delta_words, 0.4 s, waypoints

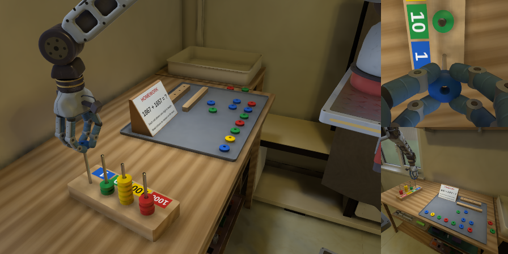R -270 418 657, 0 100 0, -54 0 -84, 8, tips 19 -11 146, 18 13 145, -18 12 145, -18 -12 146. Base. Camera 587, 0 49 87, 100 -1 0

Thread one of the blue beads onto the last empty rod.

R down 7 close 8t499507497i500488495m501491497r500513494
